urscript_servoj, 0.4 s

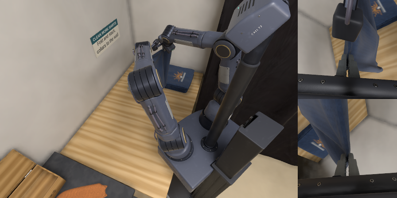R joints -77 36 -70 91 -19 50 -69, 542 -149 430, 57 -35 -74, 82 13 56, 5. L joints -33 13 -6 98 -13 35 -60, 514 24 429, 56 -40 -73, -82 -13 -56, 4. Torso joints 580. Base. Camera -178 470 980, 56 -37 -74, -59 -81 -5
servoj([-1.3448, 0.6342, -1.2219, 1.5798, -0.3308, 0.8679, -1.2034]) # right
rq_move(243) # right
servoj([-0.5783, 0.2329, -0.0964, 1.7121, -0.2287, 0.6137, -1.0400]) # left
rq_move(247) # left
set_torso([0.580])
set_base([0.000, 0.000, 0.0000])

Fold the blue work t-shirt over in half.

servoj([-1.3413, 0.6350, -1.2202, 1.5777, -0.3293, 0.8679, -1.2042]) # right
rq_move(253) # right
servoj([-0.5782, 0.2349, -0.0964, 1.7100, -0.2286, 0.6143, -1.0408]) # left
rq_move(255) # left
set_base([-0.045, -0.062, 0.1782])
